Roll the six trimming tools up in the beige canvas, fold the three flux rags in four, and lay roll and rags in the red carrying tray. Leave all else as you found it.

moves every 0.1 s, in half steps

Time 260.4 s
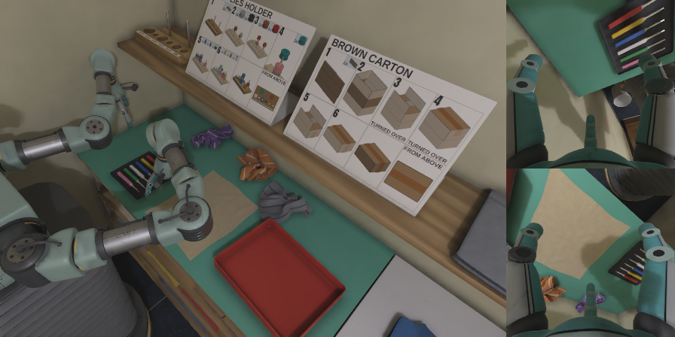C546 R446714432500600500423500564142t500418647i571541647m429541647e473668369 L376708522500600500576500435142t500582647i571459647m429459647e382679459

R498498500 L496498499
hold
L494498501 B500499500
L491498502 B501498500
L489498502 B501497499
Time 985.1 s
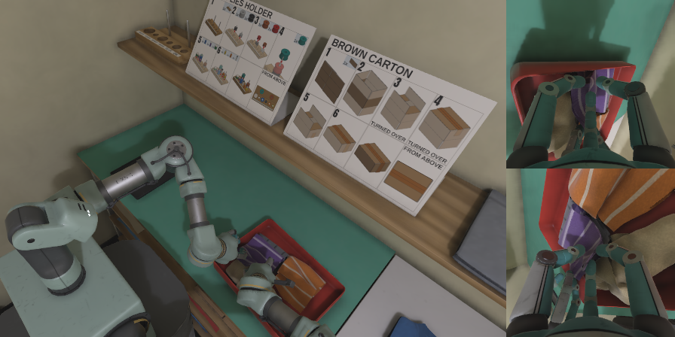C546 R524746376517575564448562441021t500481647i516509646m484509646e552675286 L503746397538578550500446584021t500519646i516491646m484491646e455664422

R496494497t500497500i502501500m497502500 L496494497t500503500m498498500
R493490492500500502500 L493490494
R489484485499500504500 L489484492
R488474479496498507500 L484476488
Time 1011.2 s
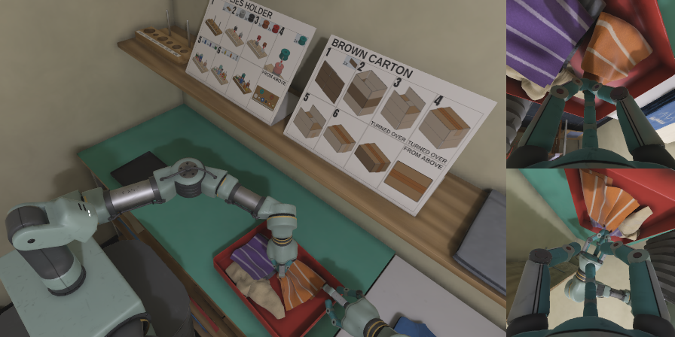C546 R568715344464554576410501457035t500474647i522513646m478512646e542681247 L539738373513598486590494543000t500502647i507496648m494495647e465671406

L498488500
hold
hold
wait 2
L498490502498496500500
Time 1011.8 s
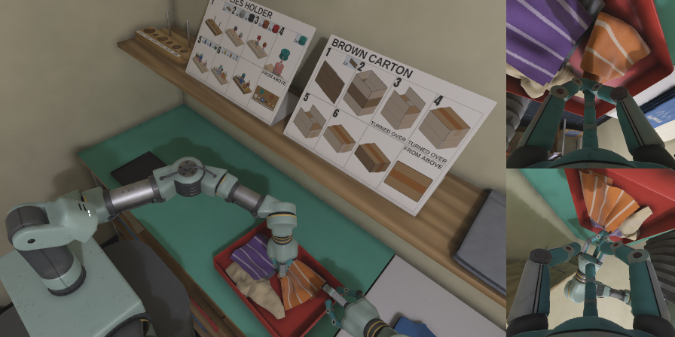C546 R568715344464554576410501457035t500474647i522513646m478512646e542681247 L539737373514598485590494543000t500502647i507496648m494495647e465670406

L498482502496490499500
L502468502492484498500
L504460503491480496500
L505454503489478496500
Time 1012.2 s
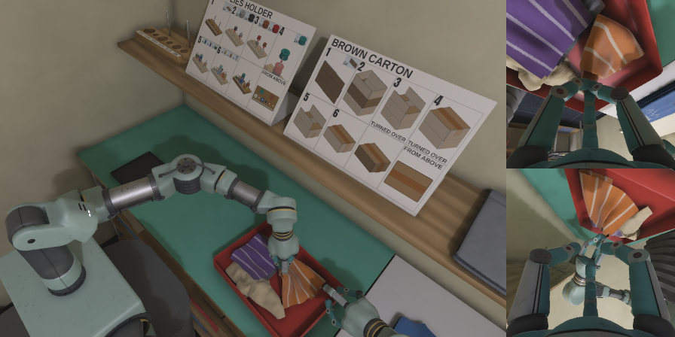C546 R568715344464554576410501457035t500474647i522513646m478512646e542681247 L540733374516597483586495551000t500502647i507496648m494495647e464669408

L505452503489476496500
L504450501488476498500
L504450501486476497500
L504450503486478497500
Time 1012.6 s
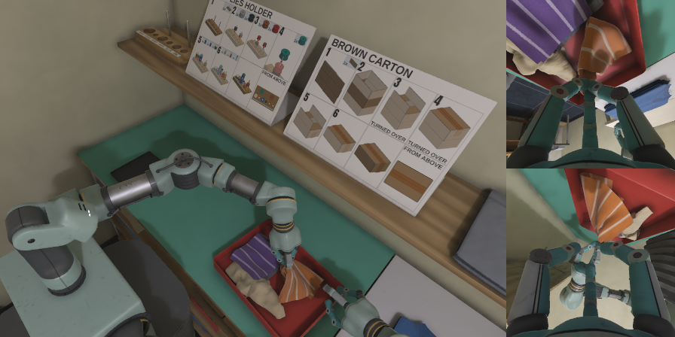C546 R568715344464554576410501457035t500474647i522513646m478512646e542681247 L542726374520596479579497561000t500502647i507496648m494495647e463666410

L502452502486478497500
L502450500486478497500
L500450500486476499500
L500450498486476499500
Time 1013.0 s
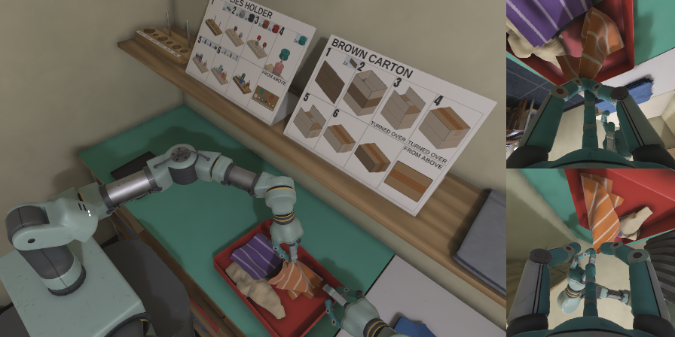C546 R568715344464554576410501457035t500474647i522513646m478512646e542681247 L543718374524593474569502572000t500502647i507496648m494495647e461664412

L498450498486476499500
L498450498486478499500
L498450498486478499500
L498450498484478499500
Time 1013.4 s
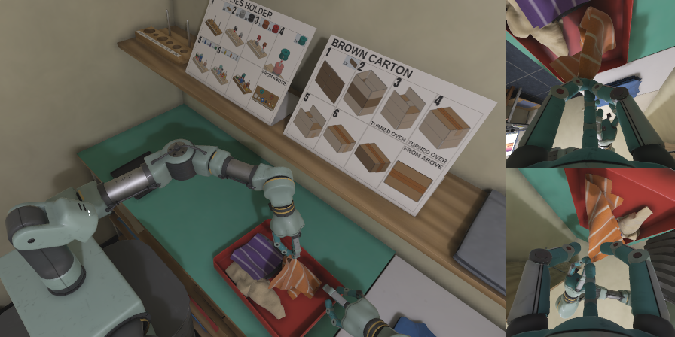C546 R568715344464554576410501457035t500474647i522513646m478512646e542681247 L543710374528591470560508580000t500502647i507496648m494495647e460661414

L498450498484478499500
L498450500484478499500
L498450498484478499500
L496450497484478501500
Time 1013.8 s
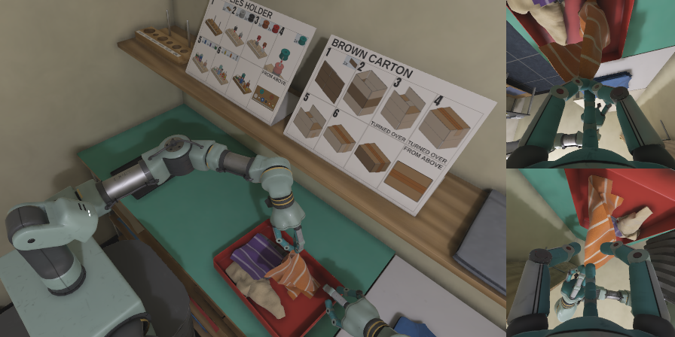C546 R568715344464554576410501457035t500474647i522513646m478512646e542681247 L544703373532589466550514585000t500502647i507496648m494495647e458659415

L496448499484480501500
L494446499483480503500
L494446499483480503500
L491444496483478503500
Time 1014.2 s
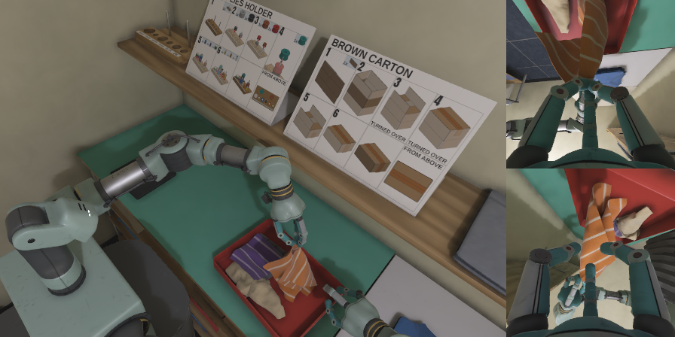C546 R568715344464554576410501457035t500474647i522513646m478512646e542681247 L544694373535585462539524589000t500502647i507496648m494495647e456656417

L489444496485478503500
L485440493485478503500
L483438492483480503500
L482438490483480503500
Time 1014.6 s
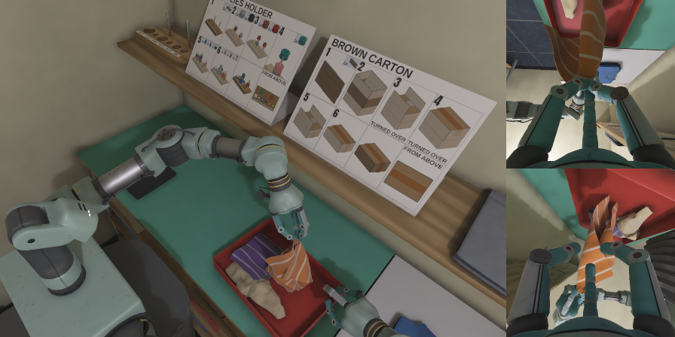C546 R568715344464554576410501457035t500474647i522513646m478512646e542681247 L542686372538583459528532591000t500502647i507496648m494495647e454653418

L480440490483480503500
L481448492485482503500
L483456492489486504500
hold
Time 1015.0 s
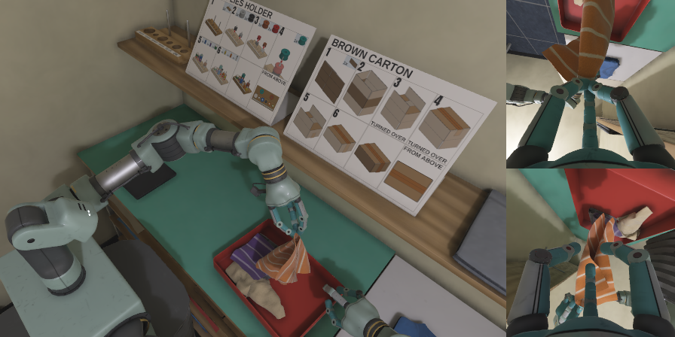C546 R568715344464554576410501457035t500474647i522513646m478512646e542681247 L540677370541580456518540590000t500502647i507496648m495495647e452649420

L493484496
hold
hold
hold
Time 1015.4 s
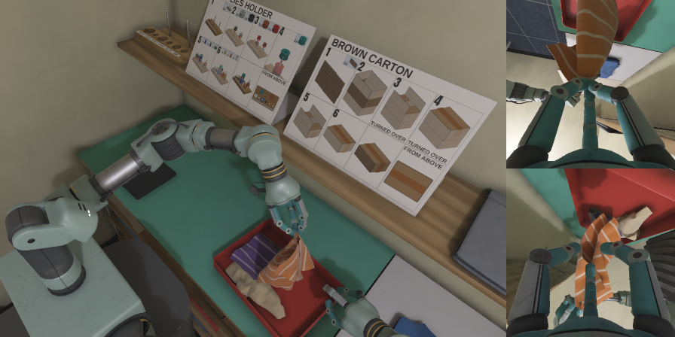C546 R568715344464554576410500457035t500474647i522513646m478512646e542681247 L540676370541580456517541590000t500502647i507496648m495495647e451648420

hold
hold
hold
hold
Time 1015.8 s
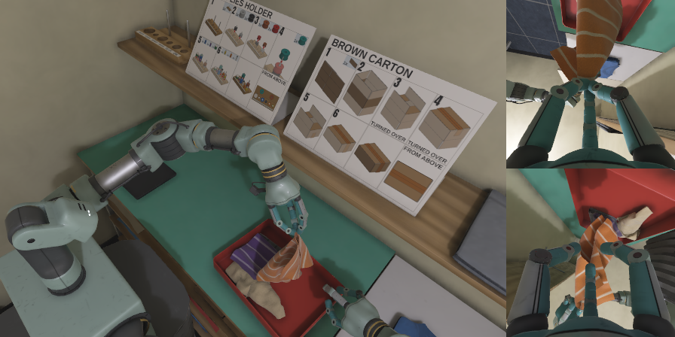C546 R568715344464554576410501457035t500474647i522513646m478512646e542681247 L540676370541580456517541590000t500502647i507496648m495495647e451648420

hold
hold
hold
hold
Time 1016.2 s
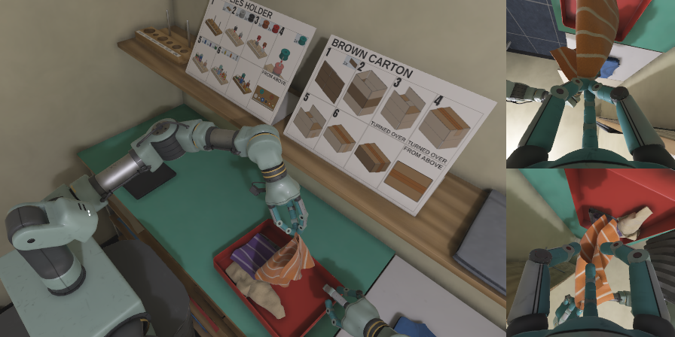C546 R568715344464554576410501457035t500474647i522513646m478512646e542681247 L540676370541580456517541590000t500502647i507496648m495495647e451648420

hold
hold
hold
hold
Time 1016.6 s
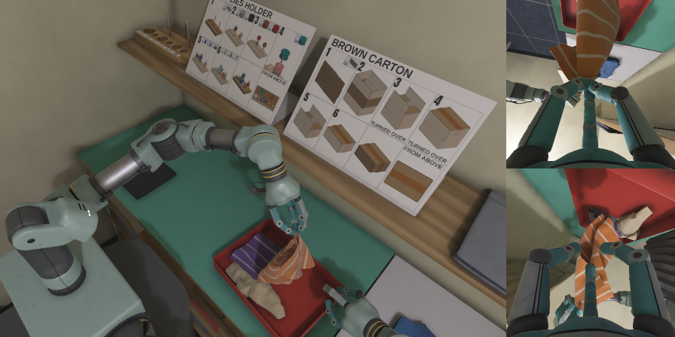C546 R568715344464554576410501457035t500474647i522513646m478512646e542681247 L540676370541580456517541590000t500502647i507496648m495495647e451648420

hold
hold
hold
hold
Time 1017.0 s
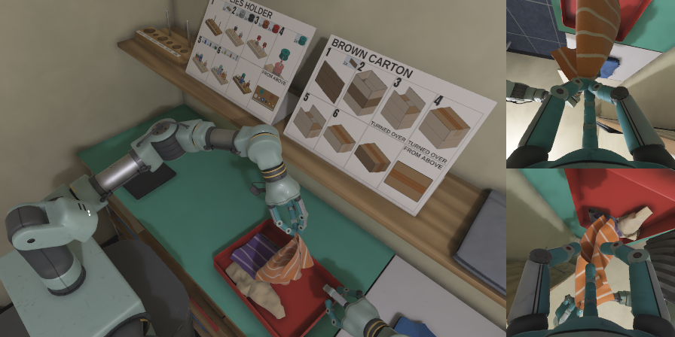C546 R568715344464554576410501457035t500474647i522513646m478512646e542681247 L540676370541580456517541590000t500502647i507496648m495495647e451648420

hold
hold
hold
hold
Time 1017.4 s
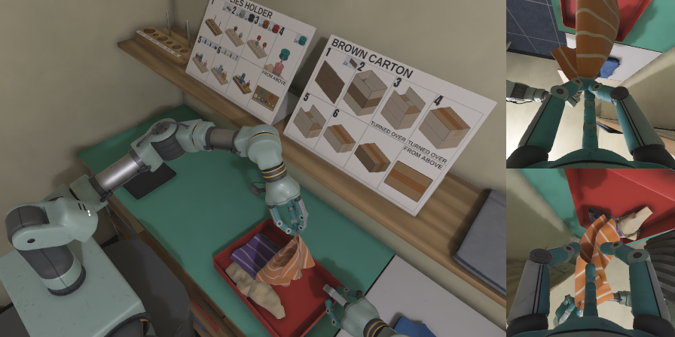C546 R568715344464554576410501457035t500474647i522513646m478512646e542681247 L540676370541580456517541590000t500502647i507496648m495495647e451648420

hold
hold
hold
hold
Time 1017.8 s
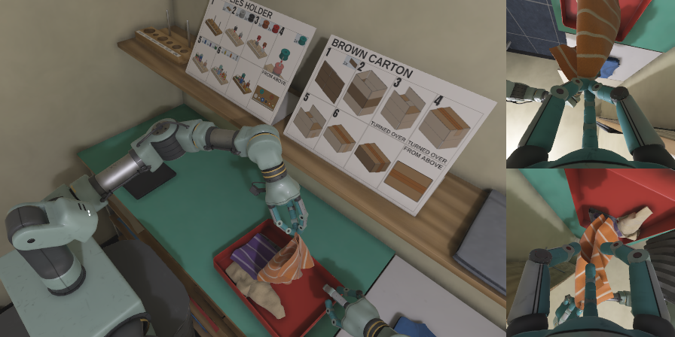C546 R568715344464554576410501457035t500474647i522513646m478512646e542681247 L540676370541580456517541590000t500502647i507496648m495495647e451648420

hold
hold
hold
hold
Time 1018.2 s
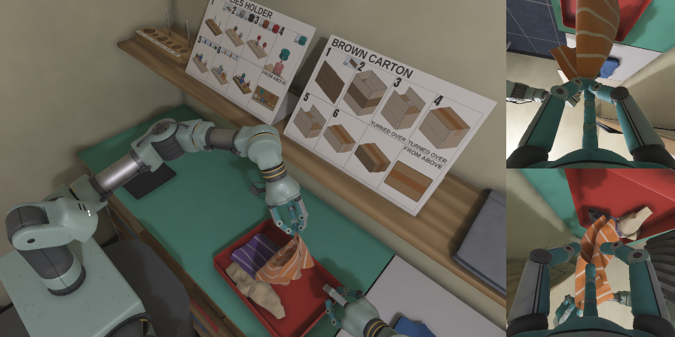C546 R568715344464554576410501457035t500474647i522513646m478512646e542681247 L540676370541580456517541590000t500502647i507496648m495495647e451648420

hold
hold
hold
hold
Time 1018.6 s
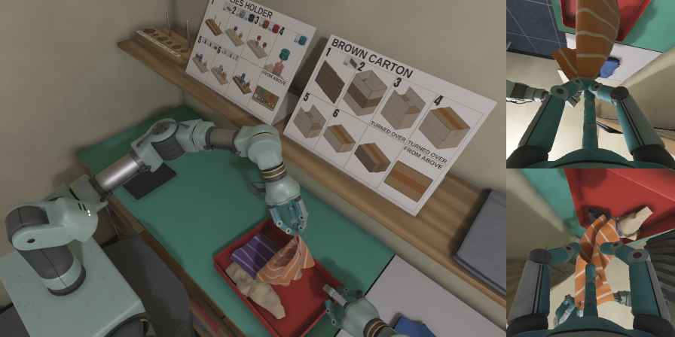C546 R568715344464554576410501457035t500474647i522513646m478512646e542681247 L540676370541580456517541590000t500502647i507496648m495495647e451648420

hold
hold
hold
hold
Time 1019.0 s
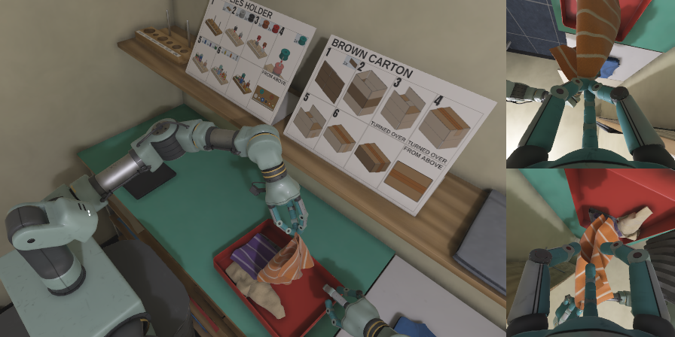C546 R568715344464554576410501457035t500474647i522513646m478512646e542681247 L540676370541580456517541590000t500502647i507496648m495495647e451648420

hold
hold
hold
hold
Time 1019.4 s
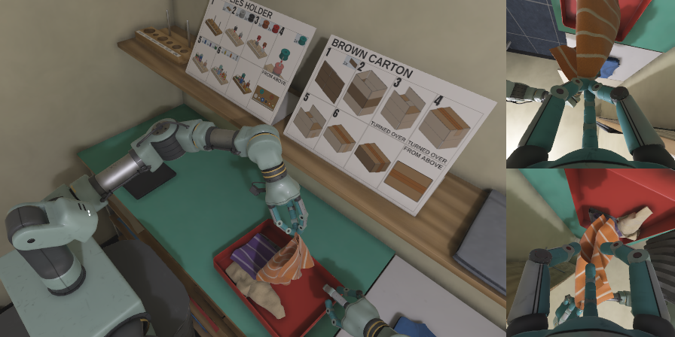C546 R568715344464554576410501457035t500474647i522513646m478512646e542681247 L540676370541580456517541590000t500502647i507496648m495495647e451648420

hold
hold
hold
hold
L494498499496498501500
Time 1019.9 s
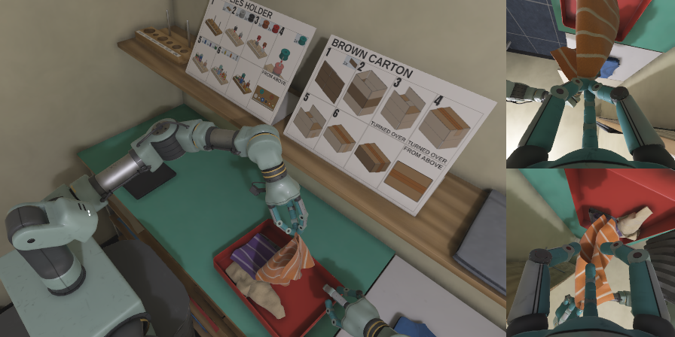C546 R568715344464554576410501457035t500474647i522513646m478512646e542681247 L540676370541580456517541590000t500502647i507496648m495495647e451648420

L490498498493496503500
L486498499489492506500
L482498498484490507500
L482498498482490508500
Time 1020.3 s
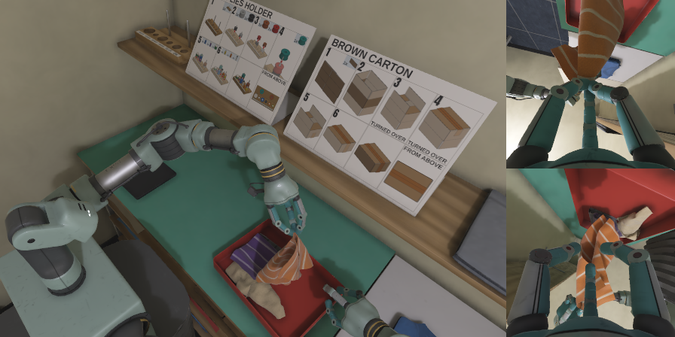C546 R568715344464554576410501457035t500474647i522513646m478512646e542681247 L538676370541579453513546588000t500502647i507496648m495495647e451650421

L480498496480490510500
L480498496480490510500
L480498496481490510500
L480500496481490510500
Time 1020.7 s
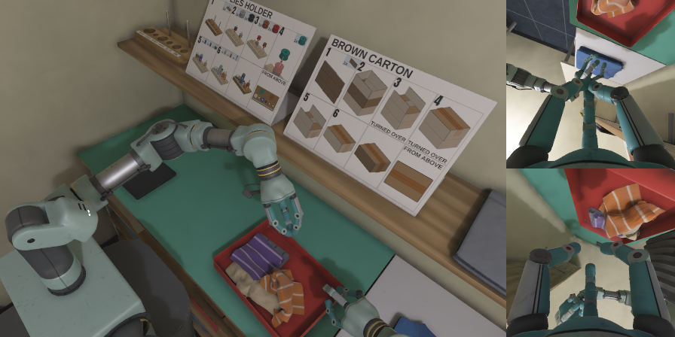C546 R568715344464554576410501457035t500474647i522513646m478512646e542681247 L536676369539575447505556583000t500503647i507496647m496494647e449653424

L478500496481488510500t500486490i478513484m520515484
L478498496480488510500
L478498496480488510500t500482488i475515481m524517481
L480498498480490510500t500480486i473515478m526517478
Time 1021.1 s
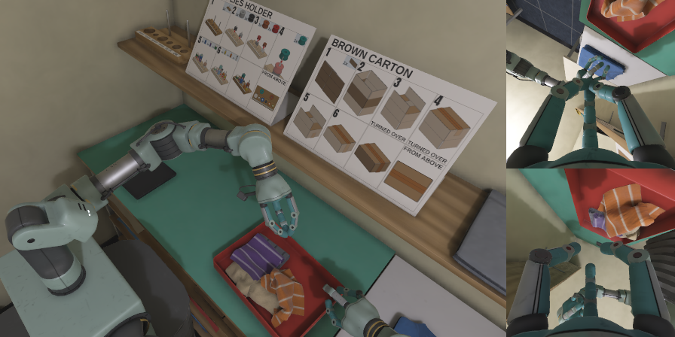C546 R568715344464554576410501457035t500474647i522513646m478512646e542681247 L533676368538572442496564576000t500504646i507497647m495495647e448656427

L480498496481490510500t500486491i480511486m519512486
L480498496481490510500t500493495i488506492m510507492
L480500496481490510500t500498498i495501497m504503497
L480500496480490510500t500498498m504503497
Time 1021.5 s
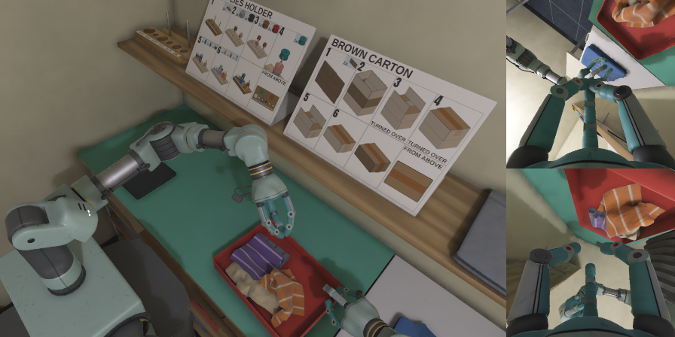C546 R568715344464554576410501457035t500474647i522513646m478512646e542681247 L531676368538568437488571570000t500505646i507497647m495495647e446659430

L480498496480490510500
L478498496480488510500e495536513
L478498496481488510500e493532513
L478500496481488510500m505503497
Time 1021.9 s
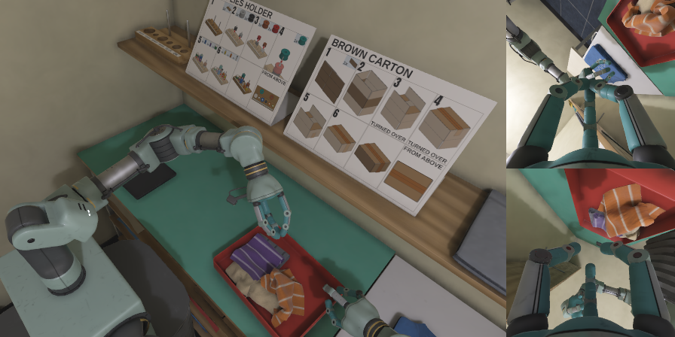C546 R568715344464554576410500457035t500474647i522513646m478512646e542681247 L528676367538562432479578559000t500506646i508496647m494495647e444664433

L480498496481490510500
L480498496480490510500
L480498496480490508500t500497498
L482500496484490507500i495501497
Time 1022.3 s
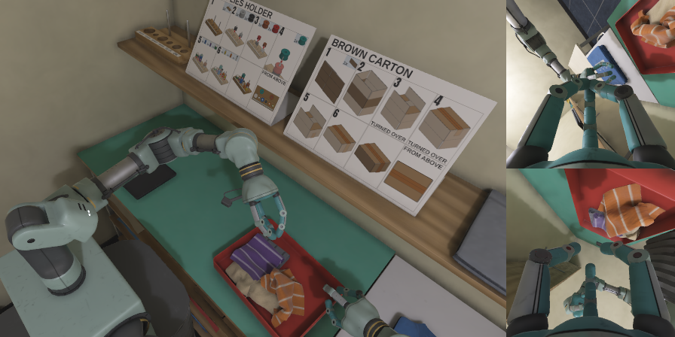C546 R568715344464554576410501457035t500474647i522513646m478512646e542681247 L525676366539557428471582549000t500506646i508496647m494495647e442668435

L484500497489492506500
L490498498493496505500m504502498
Lt500498499
hold
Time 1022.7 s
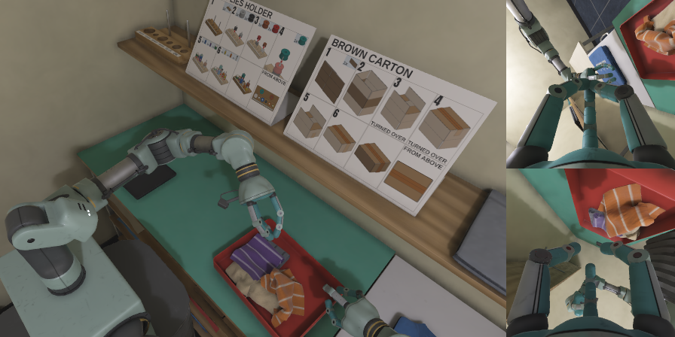C546 R568715344464554576410501457035t500474647i522513646m478512646e542681247 L524676366540554426467584544000t500506646i508496647m494495647e441671436

hold
L496502499505504497500
L498510502509510496500i495501498
L500520502516518491500t500500499i497500498m502501498
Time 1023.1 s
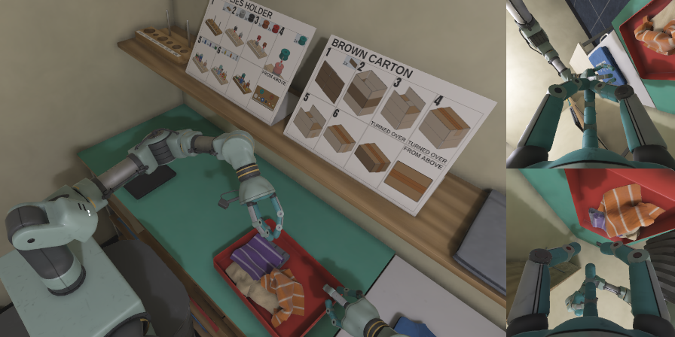C546 R568715344464554576410501457035t500474647i522513646m478512646e542681247 L524677366539555426468583546000t500506646i508496647m494495647e441670436

L503528505522524490500t500505500i501497500m497498500
L505532505527526489500t500508500i504495500m495497500
L505534503529528488500t500508501i505495501m494497501
L505534503529528488500i504498500m496498500
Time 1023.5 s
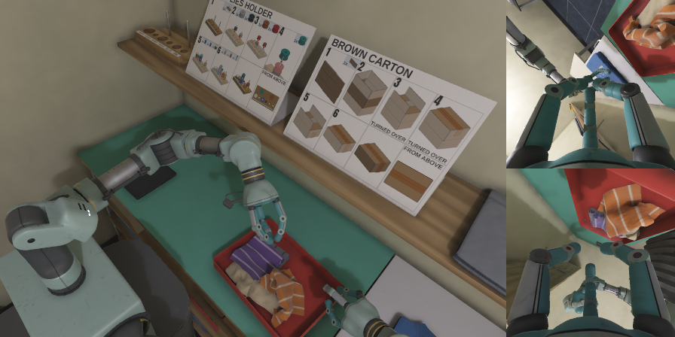C546 R568715344464554576410500457035t500474647i522513646m478512646e542681247 L525682367532563429480578560010t500514646i511492647m490492647e444668434

L504534503529530488500t500503500i503499500m497499500
L503534505529530488500t500501500
L503534505529530488500t500502500i502499500m497499500
L503536505529528488500i502500500m498500500
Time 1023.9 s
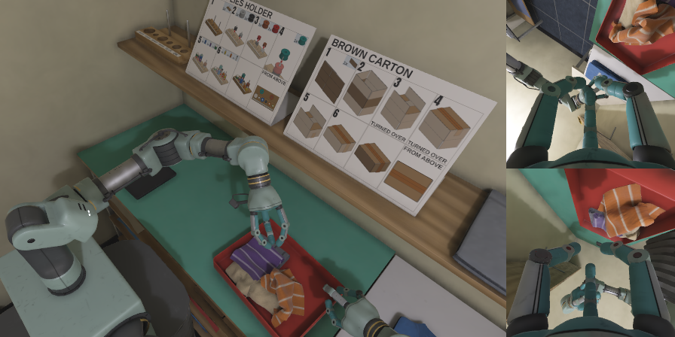C546 R568715344464554576410501457035t500474647i522513646m478512646e542681247 L526688367526571434495569572016t500516646i513491647m487491647e447665430

L505534503529528488500t500502500i502500500m498499500
L504534503529528488500
L504534503529530488500t500502500i502499500m498499500
L504534503529530488500
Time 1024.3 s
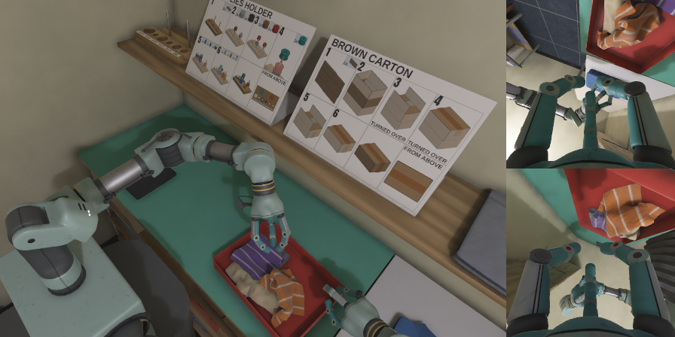C546 R568715344464554576410501457035t500474647i522513646m478512646e542681247 L527695368521580444514554583020t500518646i516491647m485491647e450663427

L504534503529528488500t500502500i502499500m497499500
L504534503530528486500
L503536505529528488500t500503500i503499500m497499500
L504536503529530488500i502499500
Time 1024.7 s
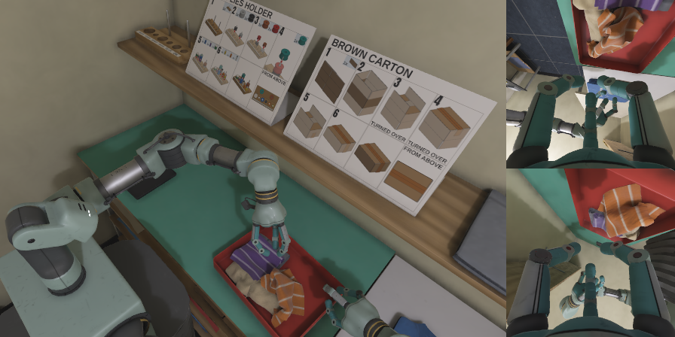C546 R568715344464554576410501457035t500474647i522513646m478512646e542681247 L528701369518587454531539587025t500521646i518490647m482490647e452660423

L504536503529530488500t500503500i503498500m498499500
L504536503529528488500i502499500
L504534503529528488500t500503500i503498500m497498500
L504534503529528488500i502499500
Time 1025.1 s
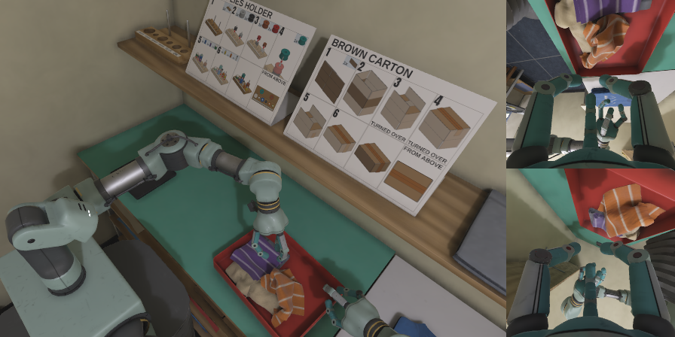C546 R568715344464554576410501457035t500474647i522513646m478512646e542681247 L529708370518592466548522585031t500524646i521488647m480488647e455659420

L502534502527528487500i502499500
L502530502525524489500
L500522502518520492500
L500512500511512494500
